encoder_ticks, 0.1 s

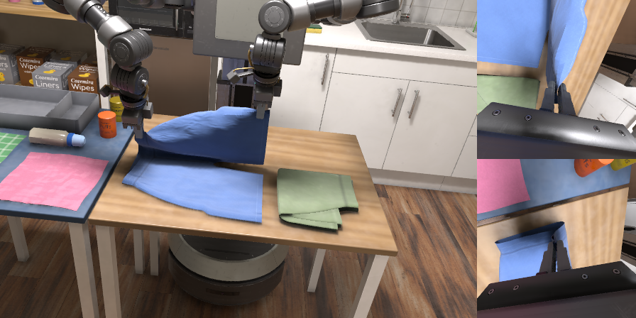R joints 100 36 -121 110 -70 18 70, 410 -284 106, -34 0 -94, -94 0 34, 5. L joints 108 8 -108 104 -68 33 -83, 406 56 209, -34 0 -94, -94 0 34, 8. Torso joints 755. Base. Camera 1495 13 723, -85 0 -53, -6 99 9
3191,2461,668,3300,1249,2256,2846,5,3278,2138,816,3234,1272,2428,1099,8,755,0,0,2048

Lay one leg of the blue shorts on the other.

3191,2461,668,3301,1249,2256,2846,4,3278,2138,816,3235,1272,2428,1100,9,755,7,0,2048
